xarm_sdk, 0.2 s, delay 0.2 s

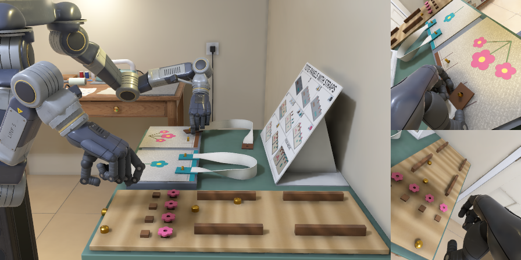R 371 -440 128, 0 0 -100, 100 0 0, 30, tips 16 16 107, 16 78 108, 6 44 74, -10 40 66, -21 39 59. L 488 242 20, -9 7 -99, -1 100 7, 30, tips 16 -16 107, 16 -78 108, 6 -44 74, -10 -40 66, -22 -39 59. Base. Camera 571 -1152 473, -5 95 -30, 100 5 -1
right.set_servo_cartesian([371.0, -439.6, 128.2, 179.9, 0.1, 89.9])
right.set_gripper_position(265)
right.move_thumb(15.6, 16.2, 106.8)
right.move_index(16.1, 78.2, 107.9)
right.move_middle(6.2, 43.9, 74.3)
right.move_ring(-9.8, 39.9, 65.7)
right.move_little(-21.1, 38.7, 59.2)
left.set_servo_cartesian([488.5, 242.2, 20.2, 176.1, -5.1, -179.1])
left.set_gripper_position(263)
left.move_thumb(15.9, -16.0, 106.9)
left.move_index(16.1, -77.6, 107.9)
left.move_middle(6.3, -43.8, 74.1)
left.move_ring(-9.6, -40.4, 66.1)
left.move_little(-21.5, -39.5, 59.2)
base.move(0.0, 0.0, 0.0)

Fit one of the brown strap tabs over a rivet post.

right.set_servo_cartesian([371.1, -439.7, 128.1, 179.9, 0.0, 89.9])
right.set_gripper_position(267)
right.move_thumb(15.5, 16.0, 106.7)
right.move_index(16.1, 78.3, 107.9)
right.move_middle(6.2, 43.9, 74.4)
right.move_ring(-9.8, 39.8, 65.2)
right.move_little(-21.0, 39.1, 58.4)
left.set_servo_cartesian([489.5, 241.0, 26.1, 176.1, -5.1, -178.9])
left.set_gripper_position(260)
left.move_thumb(15.6, -15.7, 107.2)
left.move_index(16.1, -77.7, 107.9)
left.move_middle(6.3, -43.4, 73.8)
left.move_ring(-9.6, -40.4, 66.2)
left.move_little(-21.3, -39.1, 58.3)
base.move(0.0, -0.2, 0.0)
